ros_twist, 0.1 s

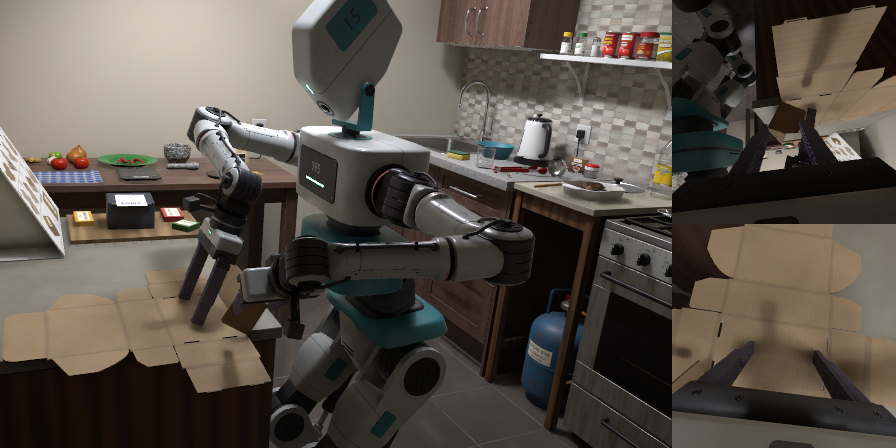R 441 115 868, 36 0 -93, 0 -100 0, 109. L 364 278 932, 1 -80 -60, 100 0 0, 56. Base. Camera 697 1237 1385, -43 -86 -28, -90 42 9

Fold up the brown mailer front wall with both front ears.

right_twist: {linear: {x: 0.003, y: 0.007, z: 0.002}, angular: {x: 0.01, y: -0.31, z: 0.00}}
right_gripper: {position: 0.110}
left_twist: {linear: {x: 0.151, y: 0.144, z: 0.046}, angular: {x: 0.34, y: -0.04, z: 0.01}}
left_gripper: {position: 0.017}
cmd_vel: {linear: {x: 0.000, y: 0.000}, angular: {z: 0.00}}
